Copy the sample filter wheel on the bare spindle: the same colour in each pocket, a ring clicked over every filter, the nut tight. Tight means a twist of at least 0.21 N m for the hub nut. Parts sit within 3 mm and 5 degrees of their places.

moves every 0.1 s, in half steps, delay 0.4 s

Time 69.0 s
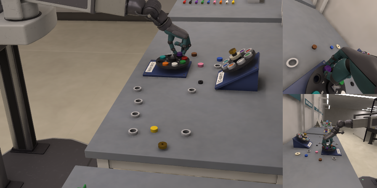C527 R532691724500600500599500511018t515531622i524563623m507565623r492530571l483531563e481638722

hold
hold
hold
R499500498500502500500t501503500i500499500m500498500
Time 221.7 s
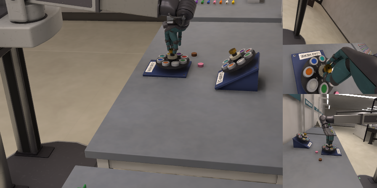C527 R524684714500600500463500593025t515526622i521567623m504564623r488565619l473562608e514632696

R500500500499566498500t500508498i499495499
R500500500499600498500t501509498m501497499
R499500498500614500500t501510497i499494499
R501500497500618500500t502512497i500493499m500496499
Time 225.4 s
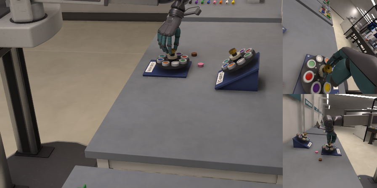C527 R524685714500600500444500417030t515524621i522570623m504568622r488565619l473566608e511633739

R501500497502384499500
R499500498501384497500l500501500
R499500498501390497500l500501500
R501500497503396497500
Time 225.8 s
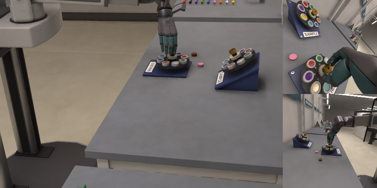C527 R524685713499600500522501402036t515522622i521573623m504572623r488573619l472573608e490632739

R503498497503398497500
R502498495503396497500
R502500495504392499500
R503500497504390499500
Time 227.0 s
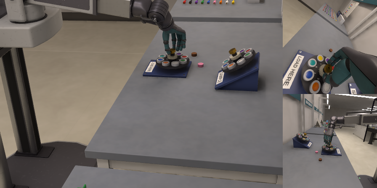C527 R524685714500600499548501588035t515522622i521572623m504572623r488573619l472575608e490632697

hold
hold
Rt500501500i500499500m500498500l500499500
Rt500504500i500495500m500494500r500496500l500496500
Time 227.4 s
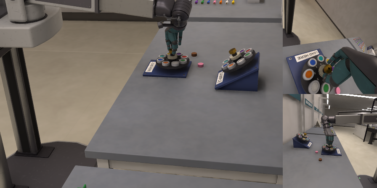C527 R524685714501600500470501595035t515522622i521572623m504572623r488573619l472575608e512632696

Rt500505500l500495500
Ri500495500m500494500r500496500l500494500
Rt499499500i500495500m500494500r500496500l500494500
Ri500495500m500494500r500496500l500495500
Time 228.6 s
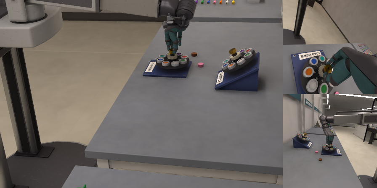C527 R524684714500600500463500593023t515527622i521565623m504563623r488560619l472560608e514633697

R501500497500618500500t501512496
R501500496500618500500i499491498
R499500496499618498500
R499500496497618497500
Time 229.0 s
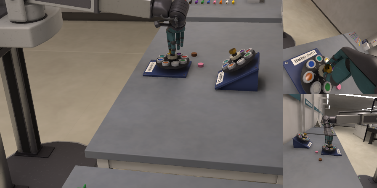C527 R524684714500600500501500600022t515527622i521565623m504563623r488558619l472560608e507632694

R499500496497618499500
R499500496499612498500
R499500496497606497500
R499500498497602497500
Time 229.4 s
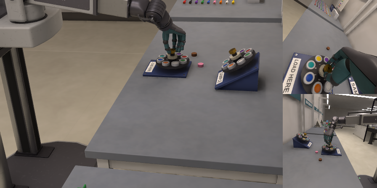C527 R524685714499600500576501565022t515528621i521566623m504563623r488558619l472560608e485632699

R499500498497600499500
R499500498498604501500
R499500498496610501500
R499500498496616499500
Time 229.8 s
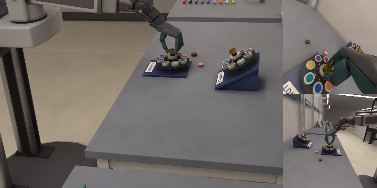C527 R524685713499600501600501491022t515528621i521566623m504563623r488558619l472560608e473631715

R499498498496616499500
R499498498498618501500
R499500498499618503500
R500500500499618503500
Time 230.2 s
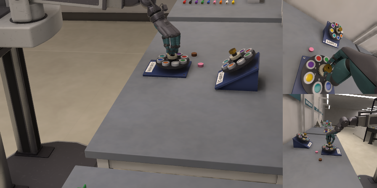C527 R524685713499600501565501424022t515528621i521566623m504563623r488558619l472560608e477631731

R500500500499618503500
R500498500499604503500
R500498500499560504500
hold
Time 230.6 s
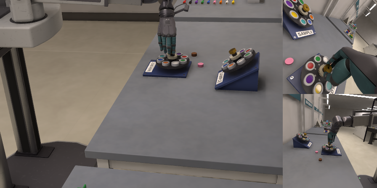C527 R523685713501600501485501401022t515527621i521566623m504563623r488558619l472560608e496632740

R499498498501504502500
hold
hold
R500498500500498500500t501508498i500494499m500498499
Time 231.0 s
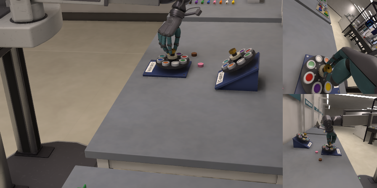C527 R523685714500600500433500425022t515527621i521566623m504563623r488558619l472560608e514633737

Rt500502500i500498500m500499500
R500500500500498500500t500499500i500501500m500501500
R499500498500498500500r500501500l500501500
R499500498502496499500t500499500i500501500m500501500r500502500l500502500
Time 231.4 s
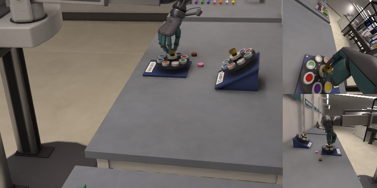C527 R523685714500600500433500426022t515527621i521566623m504563623r488558619l472560608e515633737

R499500498502486499500t500499500i500501500m500501500
R501500497500448500500t500496500i500504500m500504500r500504500l500504500
R501500497500410500500t500495500i500506500m500508500r500509500l500509500
R499498498500388500500t500496500i500504500r500509500l500511500
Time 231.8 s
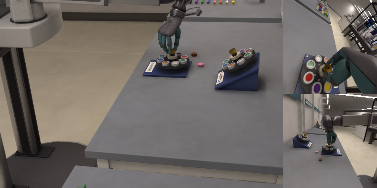C527 R523685714500600500434500425025t515526622i521567623m504564623r488559619l472560608e514633737

R499498498500384500500t500499500i500502499r500509500l501507500
R501500497500384500500t500501500l500504500
R501502496501384497500l500503500
R499500496501384497500
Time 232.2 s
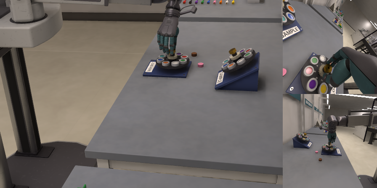C527 R524685714499600501474500404034t515522622i521572624m504570623r488566619l472567608e506632740

R499500498501386497500r500501500
R501500497501390497500
R502498495503396497500
R502498495504398499500
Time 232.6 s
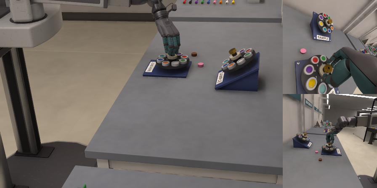C527 R524685714499600500555501416036t515522622i521573623m504572623r488572619l472574608e484632737

R503500497502398499500
R501500497504394499500
R501500497504388499500
R504498499504384499500
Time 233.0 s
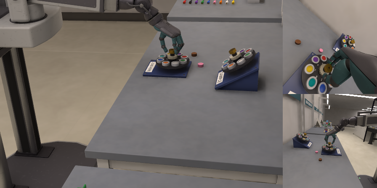C527 R524685714499600500598501480035t515522622i521573623m504572623r488573619l472575608e473632722

R504500499504384501500
R502500499504384501500
R501500497503384501500
R501500497503384503500
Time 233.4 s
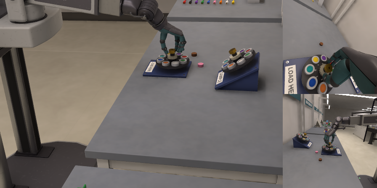C527 R524685714500600498583501555035t515522622i521573623m504572623r488573619l472575608e478632706

R502500499501384504500
R502498499501408504500
R502498499501454504500
hold
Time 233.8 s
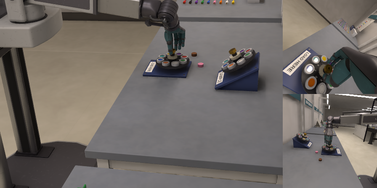C527 R524685714501600499514501599035t515522622i521573623m504572623r488573619l472575608e497632695

hold
Rt500502500m500497499r500499500l500499500
Rt500505500i500497500m500494499r500495500l500496500
Rm500495500l500495500
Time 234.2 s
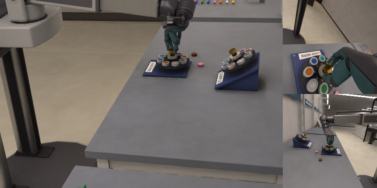C527 R524685714500600500463500593035t515522622i521573623m504572623r488573619l472575608e514633696

Rt500504500m500496500r500496500l500494500
Rt500499500i500497500m500496500r500496500l500494500
Rm500495500r500496500l500495500
Ri500497500m500496500r500496500l500495500
Ri500497500m501500500r500496500l500495500
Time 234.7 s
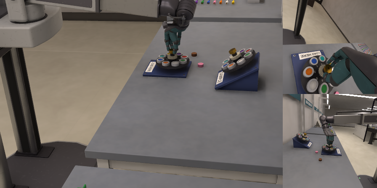C527 R524685714500600500463500593029t515525622i521571623m504567622r488569619l472571608e514633697

Ri500497500m500501500r500496500l500496500
Ri500497500r500496500l500496500
Rt500503500i499500500m500499500r500498500l500501500
Rt501508498i499498499m500497499l500501500
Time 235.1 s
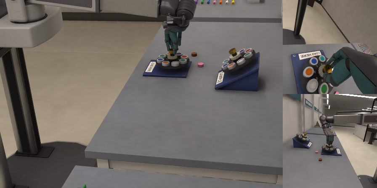C527 R524685714500600500463500593026t515524622i521567623m504563623r488564619l472564608e514633697

Rt501513497i500495499m500496499
Rt501513496i500493498m500496498
R502500499500506500500t501513497i500493499m500495499r500499500
R500500500500546500500i500492499l500499500
R499500498500590500500
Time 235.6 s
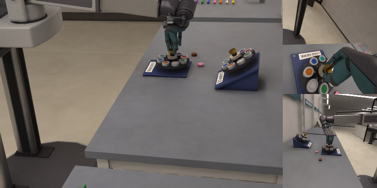C527 R524685714500600500463500593024t515526622i521566623m504564623r488560619l472562608e514633697

R499500498499612498500i499492498
R501502497499618498500i499493498
R499502498499618498500
R499500498499616498500
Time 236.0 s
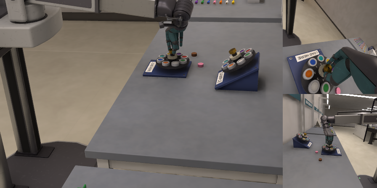C527 R524685714499600500485500599022t514527622i522565623m503563623r488560619l472561608e511633695

R499500498497618499500
R499502496497618499500
R499500498499610498500
R499500498497604499500t503512496m501495497
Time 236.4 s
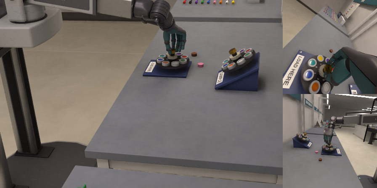C527 R524685714499600500564501577022t514527622i521566623m503563623r488559619l472561608e489632697

R499500498497602499500
R500500500497602499500
R500500500496606499500
R500500500496612499500
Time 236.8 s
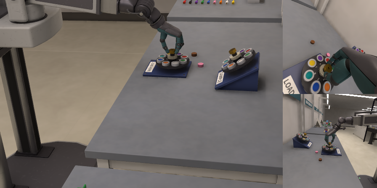C527 R524685713498600501600501506022t514528622i521566623m503563623r488559619l472561608e474632711

R500500500496614499500
R502500499496618501500
R502498499496618501500
R501498497498618501500
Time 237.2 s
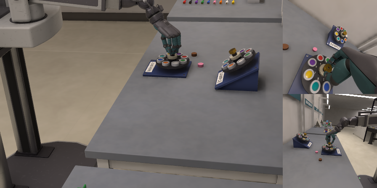C527 R523685713499600501577502436022t515529621i521567623m504563623r488559619l472561608e475632728

R499500498499618503500
R500500500499618503500
R502498499499596504500
R501498497499550504500
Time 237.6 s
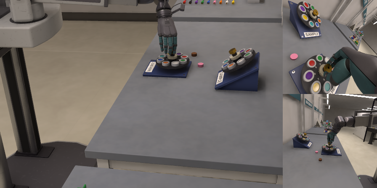C527 R523685714501600501502501400022t516528621i521567623m504563622r488559619l472561608e491632740

hold
R499498498501502502500
hold
Rt500506498i499495499m500497499
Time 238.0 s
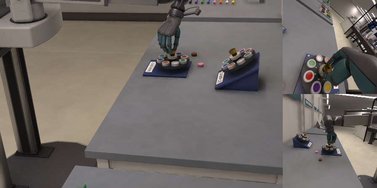C527 R523685714500600500435500424022t516528621i521566623m504563622r488559619l472561608e513633738

Rt500501500i500499500m500499500
R499500498500498500500t500499500i500501500m500501500r500501500l500501500
hold
R499500498500496500500i500501500m500502500r500502500l500502500
R501500497500494500500t500499500i500502500m500502500r500502500l500502500
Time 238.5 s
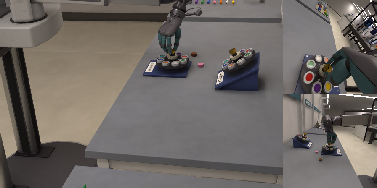C527 R523685714499600500433500426022t515527621i521566623m504563622r488559619l472561608e515633737

R501500497500474500500t500496500i500505500m500505500r500505500l500505500
R501500497502436499500t500495500i500504500m500507500r500508500l500508500
R499500498502404499500t500497500r500509500l500510500
R499498498500392500500r500508500l500508500
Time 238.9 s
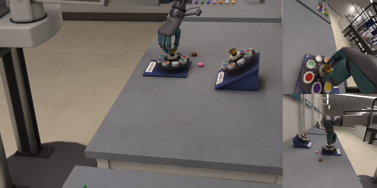C527 R523685714500600500435500424026t516526622i521568623m504565622r488561619l472562608e514633737

R499498498499390498500t500501500m500502500
R499500498501390497500
R499500496502390499500
R501500497502390499500
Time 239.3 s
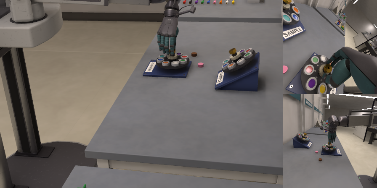C527 R524685714499600501480501402035t515522622i521572623m504571622r488570619l472572608e504632740

R501500497501390497500
R501500497501392497500
R501500496501396497500
R501500496503396497500
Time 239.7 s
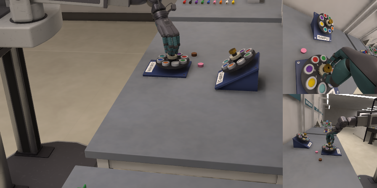C527 R523685714498600501556502417035t515523622i521572623m504573623r488573619l472575608e483632736

R503500497503394497500
R503498497504394499500
R503498497504392499500
R504500499504390501500
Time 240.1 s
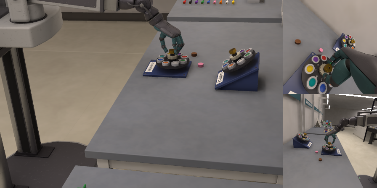C527 R523685714498600499598502480035t515523622i521572623m504573623r488573619l472575608e473632723

R504500499504388501500
R502500499504390501500
R501500497504404501500
R501500497503442501500
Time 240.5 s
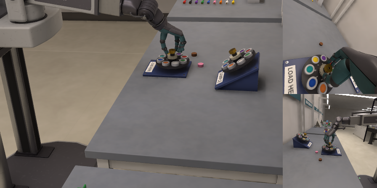C527 R524685714500600499584501554035t515523622i521572623m504573623r488573619l472575608e478632706

hold
hold
R502500499501500502500
Rt500502500i500498500m500498500r500498500l500498500
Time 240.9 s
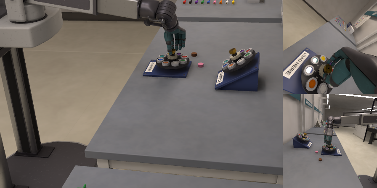C527 R524685714501600500527500596035t515523622i521572623m504573623r488573619l472575608e495633695

Rt500505500i500496500m500496500r500495500l500496500
Ri500496500l500496500
Rt499504500i500495500m500496500r500495500l500495500
Rt499499500i500495500m500496500r500495500l500494500
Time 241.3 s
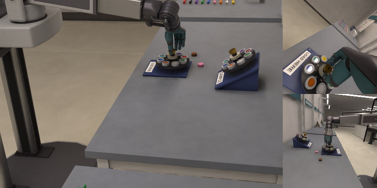C527 R524685714500600500523500597035t515523622i521572623m504573623r488573619l472574608e498633694

Ri500495500m500496500r500495500
Ri499500500m500496500r500495500l500495500
Rm500496500r500495500l500495500
Ri500501500m500496500r500495500l500495500
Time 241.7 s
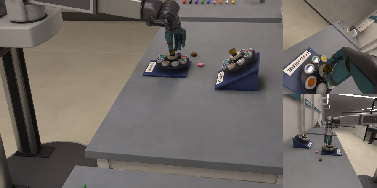C527 R524685714500600500523500597026t515526622i521567623m504568622r488567619l472569608e498633694

Rt500502500i500497500m500501500
Rt501506499i500493499m500500499
Rt501507499
R499500498500514500500
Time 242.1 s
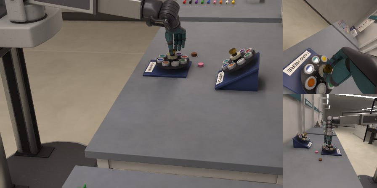C527 R524685714500600500523500597026t515525622i521567623m504564623r488561619l472562608e498633694

R501500497500554500500t501507498i500494499m500499500
R501500497500590500500t501508498i500493499m500498500
R499500498500608500500t501509498
R499500498498612501500t502510497i499492498
R499500496497612499500t503511497i499491498m501498499
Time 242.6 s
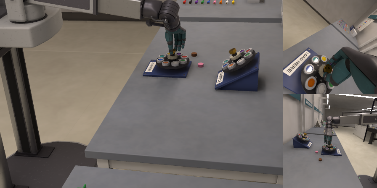C527 R524685714500600500527500596023t515526622i521565623m504564622r488558619l472560608e497633694

R499500498497610499500t503512497i499489498m501497499
R499500498497606499500
R500498500497602499500m500496499
R498498501497602499500
